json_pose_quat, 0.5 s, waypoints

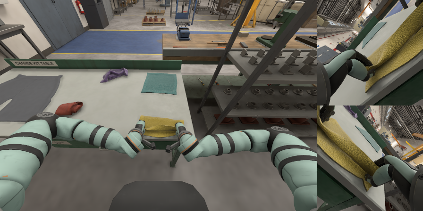R 411 -100 221, 25 0 -97, 97 0 25, 3, tips 14 36 100, 17 51 103, 3 52 102. L 425 86 221, 27 0 -96, -96 0 -27, 2, tips 13 -35 100, 16 -50 103, 3 -50 102. Base. Head 0 42. Camera 141 0 751, 65 0 -76, 0 -100 0
{"right": {"position": [0.411, -0.100, 0.221], "rotation": [0.089, 0.700, 0.703, 0.089], "gripper": 0.003, "thumb": [0.014, 0.036, 0.100], "index": [0.017, 0.051, 0.103], "middle": [0.003, 0.052, 0.102]}, "left": {"position": [0.425, 0.086, 0.221], "rotation": [0.095, -0.701, 0.701, -0.097], "gripper": 0.002, "thumb": [0.013, -0.035, 0.100], "index": [0.016, -0.050, 0.103], "middle": [0.003, -0.050, 0.102]}, "base": [0.000, 0.000, 0.000], "head": [0.001, 0.731]}

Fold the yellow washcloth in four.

{"right": {"position": [0.405, -0.101, 0.220], "rotation": [0.123, 0.695, 0.698, 0.123], "gripper": 0.000, "thumb": [0.016, 0.051, 0.094], "index": [0.017, 0.037, 0.100], "middle": [0.004, 0.044, 0.102]}, "left": {"position": [0.419, 0.085, 0.221], "rotation": [0.120, -0.697, 0.697, -0.122], "gripper": 0.000, "thumb": [0.015, -0.046, 0.097], "index": [0.017, -0.039, 0.100], "middle": [0.004, -0.045, 0.102]}, "head": [-0.002, 0.731]}
